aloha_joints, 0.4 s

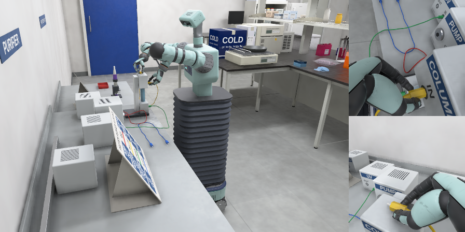R joints 80 55 -61 127 -141 61 -91, 417 29 1140, -11 69 -72, 98 18 1, 1, tips 15 30 104, 14 50 104, 6 37 53. L joints 107 35 -88 136 -148 120 27, 358 40 1067, 74 -36 -57, 10 -78 61, 7, tips 13 -25 104, 13 -51 105, 6 -38 53. Torso joints 296. Base. Camera 605 1808 1582, -21 -90 -39, -97 23 1
[1.864, 0.604, -1.540, 2.366, -2.590, 2.096, 0.463, 0.08, 0.013, -0.025, 0.104, 0.013, -0.051, 0.105, 0.006, -0.038, 0.053, 1.389, 0.958, -1.067, 2.219, -2.460, 1.064, -1.593, 0.01, 0.015, 0.030, 0.104, 0.014, 0.050, 0.104, 0.006, 0.037, 0.053, 0.296, 0.000, 0.000, 0.000]

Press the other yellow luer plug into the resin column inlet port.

[1.888, 0.616, -1.494, 2.429, -2.552, 2.131, 0.488, 0.19, 0.013, -0.020, 0.104, 0.012, -0.059, 0.105, 0.006, -0.037, 0.059, 1.415, 0.966, -1.055, 2.212, -2.414, 1.083, -1.601, 0.00, 0.015, 0.043, 0.099, 0.015, 0.037, 0.100, 0.006, 0.037, 0.053, 0.296, 0.000, 0.000, 0.000]
